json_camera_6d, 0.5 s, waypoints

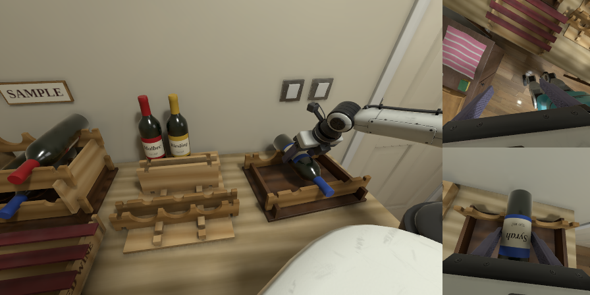R 280 37 699, -11 44 89, 98 -12 18, 80. L -390 191 -3, 0 83 56, 73 -38 56, 128. Base. Head -43 34. Camera 514, 0 -83 -56
{"right": {"position": [0.280, 0.037, 0.699], "rotation": [-0.187, -0.889, 0.418, 0.977, -0.122, 0.177], "gripper": 0.080}, "left": {"position": [-0.390, 0.191, -0.003], "rotation": [-0.681, -0.413, 0.605, 0.732, -0.384, 0.563], "gripper": 0.128}, "base": [0.000, 0.000, 0.000], "head": [-0.749, 0.599]}

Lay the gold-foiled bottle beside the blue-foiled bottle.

{"right": {"position": [0.274, 0.011, 0.679], "rotation": [-0.267, -0.880, 0.392, 0.957, -0.194, 0.215], "gripper": 0.080}, "left": {"position": [-0.390, 0.190, -0.003], "rotation": [-0.681, -0.413, 0.605, 0.732, -0.384, 0.563], "gripper": 0.128}, "base": [0.000, 0.000, 0.000], "head": [-0.748, 0.599]}
